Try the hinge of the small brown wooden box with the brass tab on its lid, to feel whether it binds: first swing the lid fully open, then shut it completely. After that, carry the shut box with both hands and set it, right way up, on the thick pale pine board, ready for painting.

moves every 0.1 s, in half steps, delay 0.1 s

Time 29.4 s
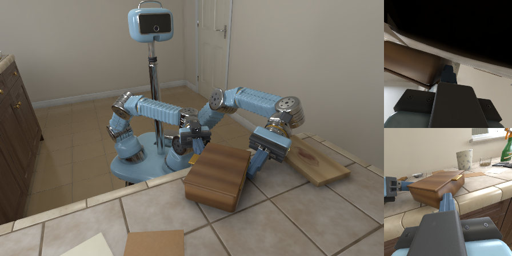C530 R508597377517500402402498483000e430600478 L535596357439540431578513439000e533590466

R509486496 L489482511
R509478498498496499500 L487474511499504502500
R512472501498494499500 L490468512
R514468502 L494464515499502502500
R518472503500494500500 L497468518
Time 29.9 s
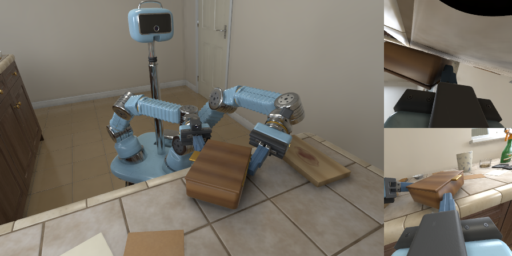C530 R508593377518500402402498482000e430600478 L536592357440540431579513440000e533590465

R519478505500492500500 L497472518499502502500
R516484502 L494480515499502502500
hold
hold
L485492508
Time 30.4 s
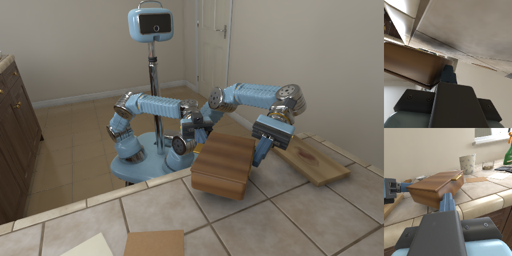C530 R510589378520500402402498480000e431600479 L538589359443540429581513442000e532590466

hold
R510496501498496499500 L487490511
R521490506498492499500 L500484521499502502500
R534484512498486499500 L518478534499494502500
R550484520499478502500 L538476550499486502500
R565486526500474500500 L552480560499480502500
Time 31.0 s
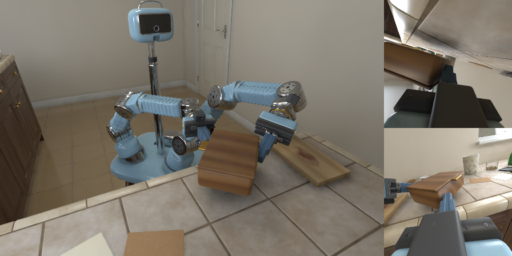C530 R515587381527500404404498473000e432600479 L544587364448540424585513448000e531587471

R575492529498470499500 L562486567500476500500
R581498531498468499500 L566494568500476500500
R582504533498466499500 L566498568501476502500
R586506534498468499500 L564500568501474502500
R582506533498468499500 L561502565500474500500
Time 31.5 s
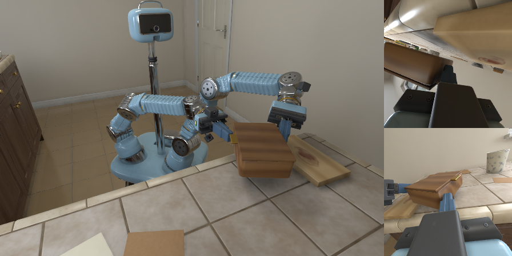C530 R532587387549501413413499451000e435603478 L565587379470539413595513473000e523581482

R578508532498470499500 L552502558500478500500
R569508527498474499500 L542504549501482502500
R564508524498476499500 L536502543501486502500
R556506524498478499500 L525502536500488500500
R550508522498480499500 L521502531500490500500
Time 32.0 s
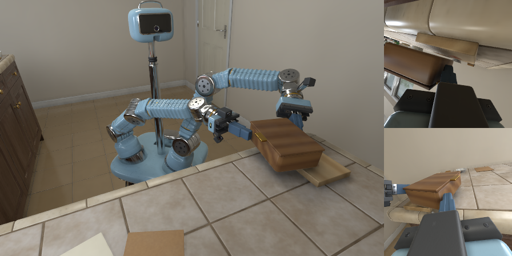C530 R547589392565501424424498435000e441609477 L581589392490540409599513494000e519579486

R547508523498482499500 L515502527499492502500
R544508522498484499500 L514502523499494502500
R540508521498486499500 L509502519499496502500
R534506520499488498500 L504500516499498502500
R530506519499490498500 L501500513499500502500
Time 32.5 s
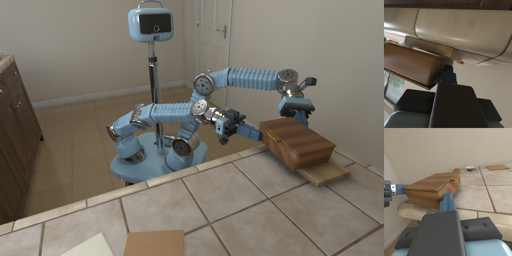C530 R553591394571501429429498429000e446615476 L587591397498539408599513503000e517578487

R528508518498490499500 L497502510500500500500
R524510517498490499500 L494504507
R520510516 L493506504501504502500
R512508516 L493504502
R504504516 L499502502
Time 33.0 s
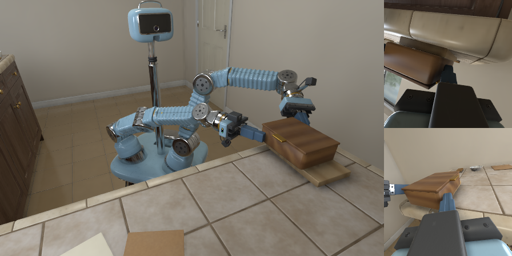C530 R555592395573500432432498427000e448617476 L589592399500539408599513506000e517578487

R492500512 L507500504
R481498509 L516498509
R471492507 L521492514
R467486506 L520484518
R471484507 L516482517
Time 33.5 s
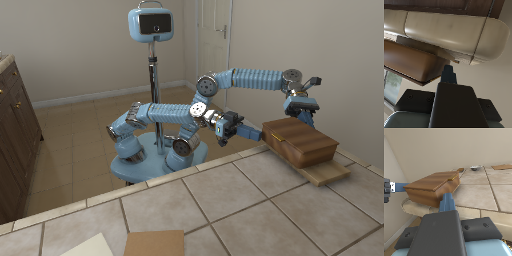C530 R550591396574500433433498426000e440610475 L594591402498540408599514504000e521580486

R479486509 L513484514
R488490507 L508488510
hold
hold
hold
